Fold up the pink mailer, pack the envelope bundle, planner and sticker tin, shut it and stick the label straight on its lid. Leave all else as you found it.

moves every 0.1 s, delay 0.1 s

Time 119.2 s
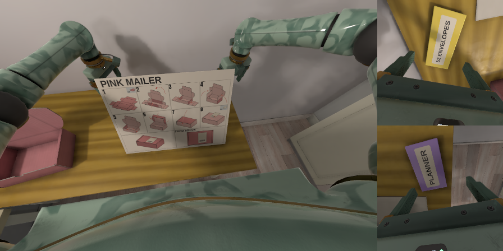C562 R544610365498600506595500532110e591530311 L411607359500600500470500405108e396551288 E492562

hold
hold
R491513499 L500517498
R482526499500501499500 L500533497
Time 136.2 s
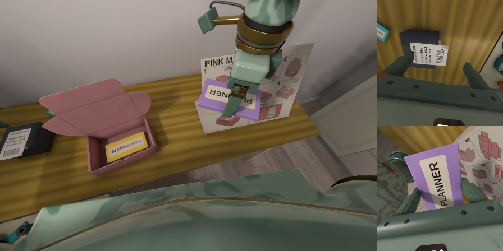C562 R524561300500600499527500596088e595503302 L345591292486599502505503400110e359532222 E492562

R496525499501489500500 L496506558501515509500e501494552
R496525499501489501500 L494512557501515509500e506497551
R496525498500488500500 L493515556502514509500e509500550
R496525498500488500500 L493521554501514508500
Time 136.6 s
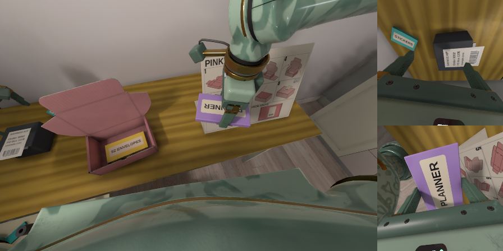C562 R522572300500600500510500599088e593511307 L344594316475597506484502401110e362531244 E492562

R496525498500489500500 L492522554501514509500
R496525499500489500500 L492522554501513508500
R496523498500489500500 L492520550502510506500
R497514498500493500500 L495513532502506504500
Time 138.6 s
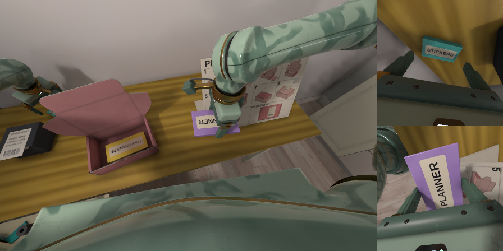C562 R520586299500600500490500599088e590521310 L336620345466593514459499409110e378546272 E492562

L500515500
L500512500
L500506500
hold
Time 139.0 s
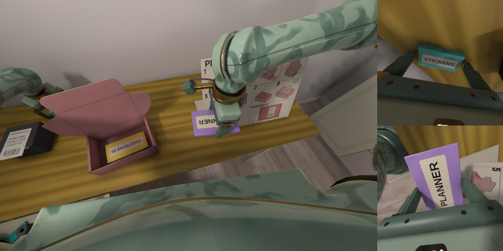C562 R519586299500600500490500599088e590521310 L336626345466593515459500409110e380549274 E492562

hold
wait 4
L500498499
hold
hold
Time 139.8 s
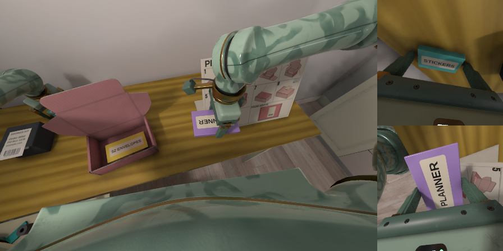C562 R519586299500600500490500599088e590521310 L336626345466593515459500409110e379549274 E492562

hold
L501500500500500500471
hold
hold
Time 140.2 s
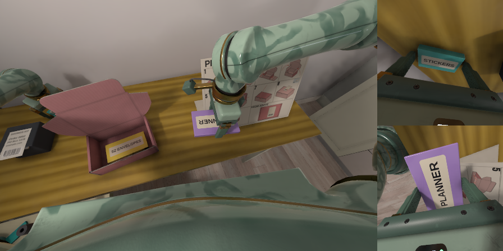C562 R519586299500600500490500599088e590521310 L336626345466593515459499409089e380549274 E492562

hold
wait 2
L501492499
L502479498e489483492
L504464497
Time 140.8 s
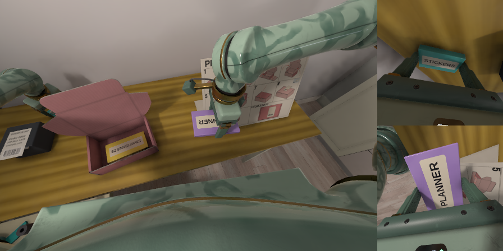C562 R519586299500600500490500599088e590521310 L336624345466593515459499409089e377546272 E492562

L505452495500499500500
L506448494500496500500
L507449493500492500500
L509456488500490499500
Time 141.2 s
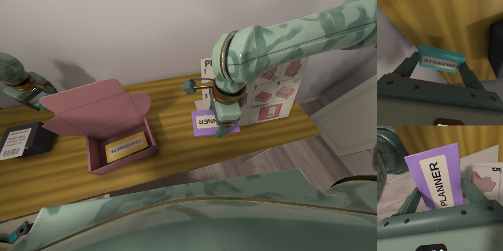C562 R519585299500600500490500599088e590521310 L338605343465593514462500407089e371536266 E492562

L510467480499491499500
L512479469499491500500
L515489458499489500500e484490466
L517495450500487500500e484493459
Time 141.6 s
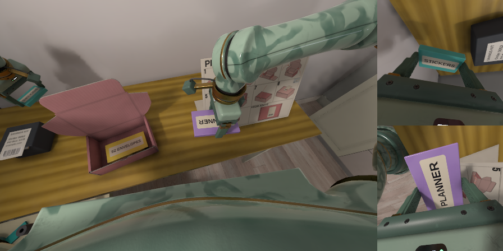C562 R519585299500600500490500599088e590521310 L343593334463593509475500403089e365530255 E492562

L518498446499487499500e486498457
L519499444499487499500e489500457
L519500443499486499500e492503460
L519500444499486499500e494503459
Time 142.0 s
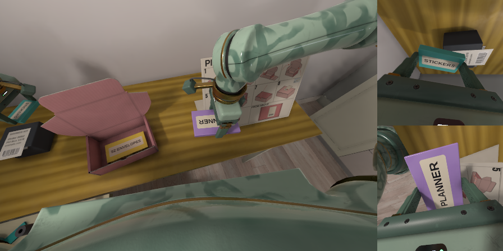C562 R520585299500600500490500599088e590520310 L350592312462593503493501400089e360530237 E492562

L519500444499486500500
L515499456499489500500
L508499477
hold
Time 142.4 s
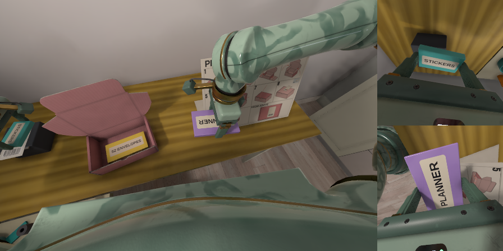C562 R519586299500600500490500599088e590521311 L357592292463593497510500400089e359532225 E492562

hold
L500500500
R500497499 L500497499
R500490499501500500500e500485496 L500490499e500494498
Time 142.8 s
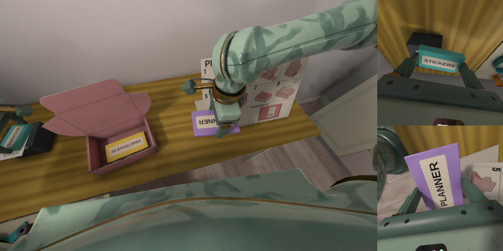C562 R519586299500600500490500599088e590521310 L357592292463593496510500401089e359532224 E492562

R500481499e500471493 L500481499501500500500e501487497
R500473499e501464491 L501474498e501482497
R501477499e501471492 L501477499e501483498
R500483500e501478493 L500483500e501485500
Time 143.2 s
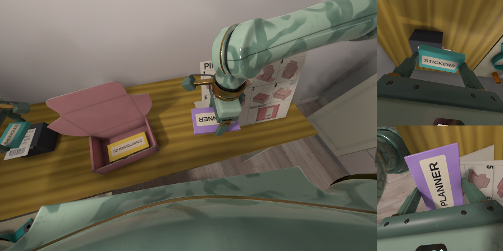C562 R519583301500600501490499599088e590513310 L357589294463593497510501401089e359531226 E492562

R500486501e501481495 L500486500e501486500
R500485500e501482494 L500485500e501486500
R500485499e501482495 L500485500e501487500
R500487499e500483496 L500488499e501489500
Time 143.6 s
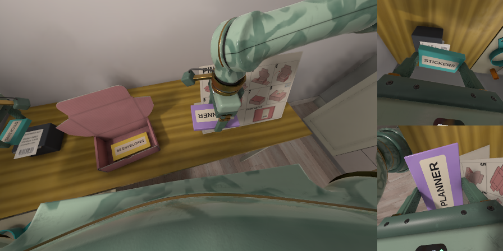C562 R519583303500600500490500599088e589512310 L356589296463593497510500401089e359531228 E492562

R500489500e500485497 L500489500e501490500
R500489500e500485497 L500490500e501491500
R500492500e501487497 L501492500e502492501
Re500492498 L501497500499500500500e502496501
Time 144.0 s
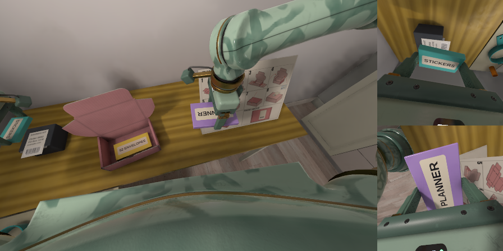C562 R519583305500600500490500599088e589511310 L356590298463593496510500401089e359532230 E492562

Le500503500
L500500500500500500500
hold
hold
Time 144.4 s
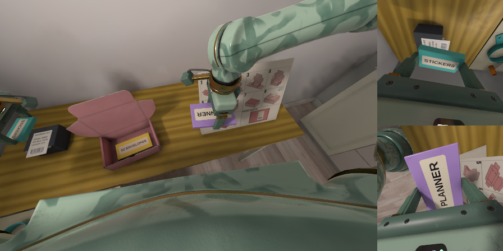C562 R518585306500600500490500599088e588513311 L356592299463593496510500401089e359535231 E492562

B498502504
B492507515
B483514530
R498498497500500500500 B475519544
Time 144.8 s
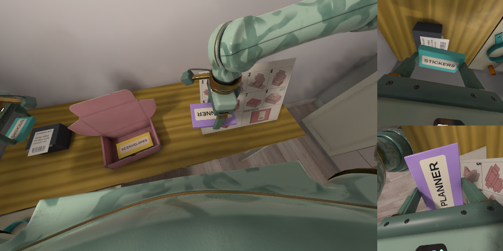C563 R518585306500600500490500599088e586513310 L356591298463593496510499401089e358535227 E492562

B470523554
B467525559
B467526559
B470524554
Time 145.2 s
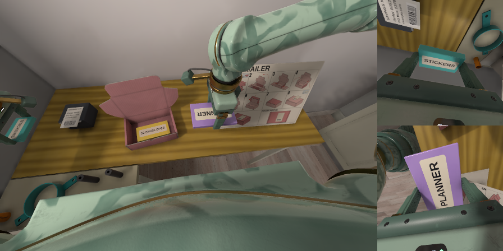C562 R519585306500600500490500599088e586513311 L356592299463593496510500401089e358535226 E492562

B475520546
B481515533
B490508518
L502499501
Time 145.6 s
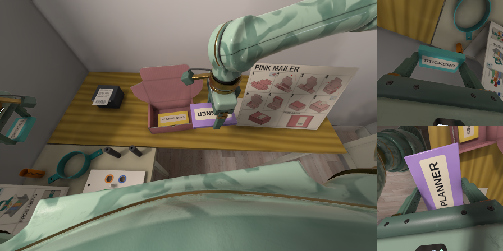C562 R519585306500600500490500599088e589513312 L356592299463593496510500401089e360535231 E492562

hold
hold
hold
hold
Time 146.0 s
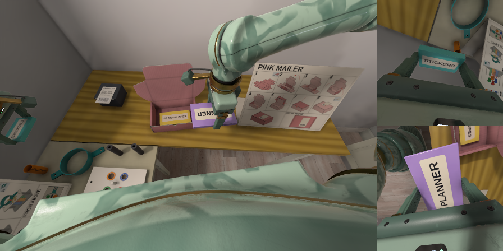C562 R518585306500600500490500599088e589513311 L356592299463593496510500401089e359535231 E492562

hold
hold
R486511511 L516504506
R470522523 L530509511
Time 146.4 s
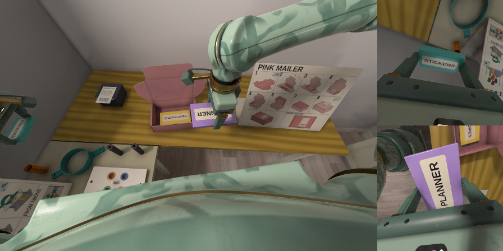C562 R518585307500600500490500599088e587514312 L356592299463593496511500401089e359535232 E492562

R462528529 L537512515
R462528530 L538511515
R463528529 L539510514
R463527528 L539510513
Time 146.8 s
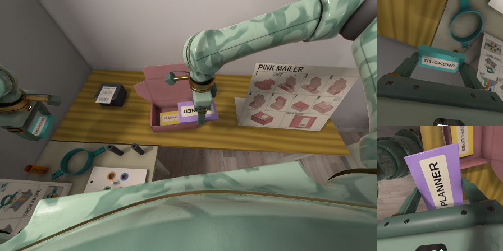C562 R503597318501600499490501599088e571523318 L372597304463593496510500401089e362540243 E492562

R463528529 L538511514
R464529529 L537511514
R468534526 L538511514
R472539523 L538511514500500500500
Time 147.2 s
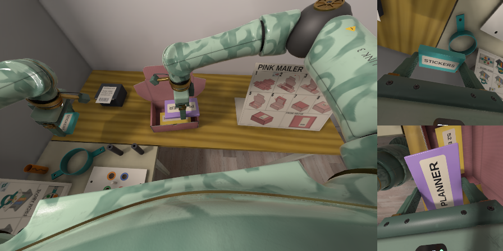C562 R488609330501600499490501599088e555535320 L387601310463593496510500401089e366544256 E492562

R480545518 L538511514
R487549513 L538511514
R494549509 L538510514
R498544506 L538510514
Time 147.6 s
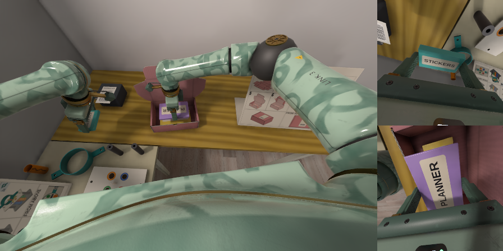C562 R481629337500600499490501599088e545550317 L403606316463593496511500401089e374548269 E492562

R500534503 L538511514
R501524502 L535510512
R501512501 L523506507
hold
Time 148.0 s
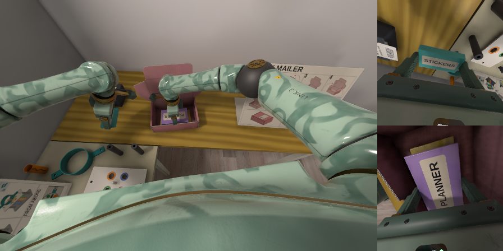C562 R480642339500600499490501599088e542557314 L418611322463593496511500401089e383551279 E492562

hold
hold
L500499500
hold
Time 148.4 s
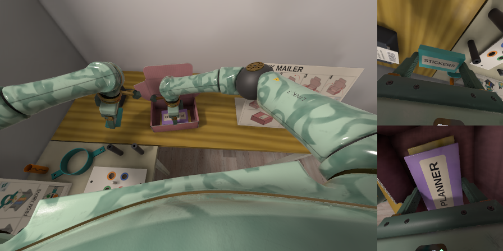C562 R480642339500600500490500599088e542557314 L419611322463593496511500401089e383551279 E492562

R500500500501500500510
R500500500501500500509
hold
hold
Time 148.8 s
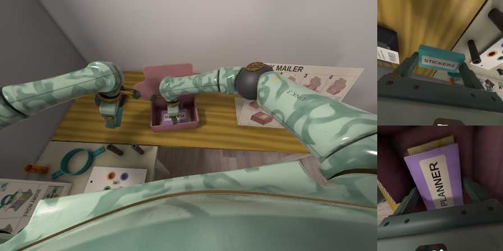C562 R480642339500600500490500599097e542557314 L419611322463593496511500401089e383551279 E492562

R500487498
R500465497
R503450497500500501500e516466512
R507448496499499504500e524465512
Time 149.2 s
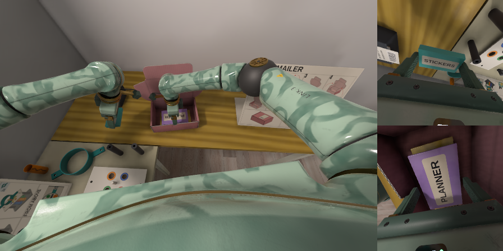C562 R480633338499600501490499599097e546549317 L419611322463593496511500401089e383551279 E492562

R515455497498499507500
R525464499498500509500
R536471501498500511500 L512500503
R544476502498500512500 L532501508
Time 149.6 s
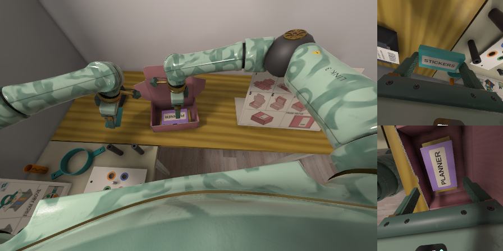C562 R488616338489599500490499599097e565540319 L419611322463593496511500401089e384551280 E492562

R550478503498500513500 L548501513
R552479503498500513500 L553501515
R552479502498500512500 L553502514
R551479502498500511500 L553501514
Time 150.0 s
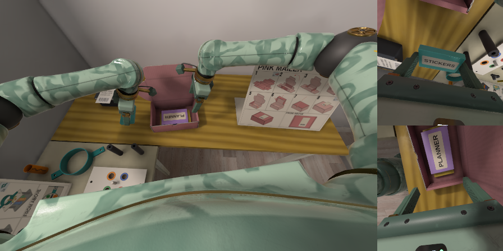C562 R508607339471596498490499599097e592539311 L438612327463593495511499401089e400551292 E492562

R552479503498500508500 L553501514e548504521
R553479503 L553502514e550506517
R541483502 L550506513e549507512
R521491501 L544510512e546509507
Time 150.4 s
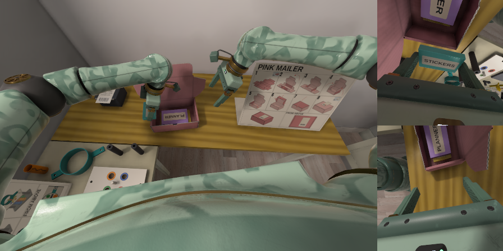C562 R529598340462592497490500600097e609537300 L460613333463593495511499401089e421552300 E492562

L534518511
L525526510
L516534508
R500499499 L508539506
